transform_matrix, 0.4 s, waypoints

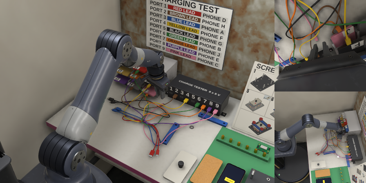R 675 17 55, 20 -6 -98, 27 96 -1, 19. Base. Camera -325 -537 980, 65 44 -62, 55 -83 -2
matrix: -0.942 0.273 0.196 0.675 0.266 0.962 -0.064 0.017 -0.206 -0.008 -0.979 0.055; gripper: 0.019
base: 0.000 0.000 0.000

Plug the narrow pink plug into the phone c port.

matrix: -0.942 0.273 0.196 0.675 0.266 0.962 -0.064 0.017 -0.206 -0.008 -0.978 0.025
